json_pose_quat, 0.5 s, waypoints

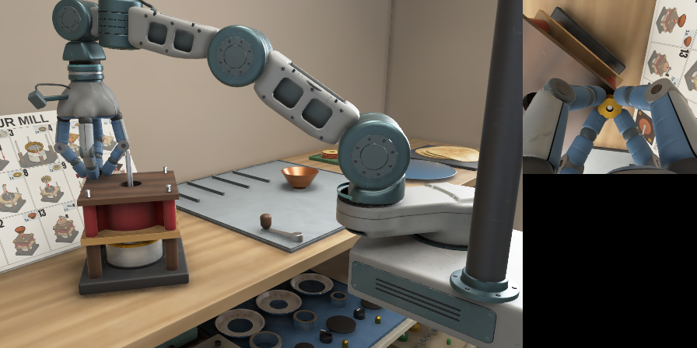R 559 426 182, -1 0 -100, 81 -58 0, 20, tips 0 -20 157, 19 0 157, 0 20 157, -20 0 157. Base. Camera -265 817 397, 68 -69 -26, -71 -70 0
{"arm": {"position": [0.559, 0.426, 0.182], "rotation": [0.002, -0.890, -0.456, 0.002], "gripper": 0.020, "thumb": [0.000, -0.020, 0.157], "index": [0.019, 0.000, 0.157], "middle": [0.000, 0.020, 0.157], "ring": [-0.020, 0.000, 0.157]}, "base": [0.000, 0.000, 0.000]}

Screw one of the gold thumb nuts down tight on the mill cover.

{"arm": {"position": [0.559, 0.426, 0.183], "rotation": [-0.002, -0.991, 0.131, 0.001], "gripper": 0.006, "thumb": [0.000, -0.011, 0.153], "index": [0.006, 0.000, 0.151], "middle": [0.000, 0.006, 0.150], "ring": [-0.007, 0.000, 0.150]}}
